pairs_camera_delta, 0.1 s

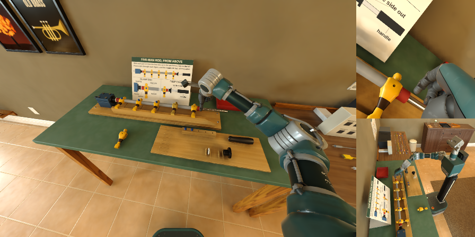R 129 -73 664, 1 72 69, 18 -68 71, 30, tips 15 16 124, 15 78 125, 6 44 74, -10 40 66, -21 39 59. Base. Head 0 44. Camera 530, -1 -71 -70

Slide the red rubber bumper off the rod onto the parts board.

position x=-1 y=-12 z=+25 rotation rx=+0.7 ry=+0.1 rz=+0.0 grip=-1 thumb thumb_x=+0 thumb_y=+0 thumb_z=+0 middle middle_x=+0 middle_y=+0 middle_z=+0 ring ring_x=+0 ring_y=+0 ring_z=+0 little little_x=+0 little_y=+0 little_z=+0 | base forward=+0 left=+0 turn_left=+0.0
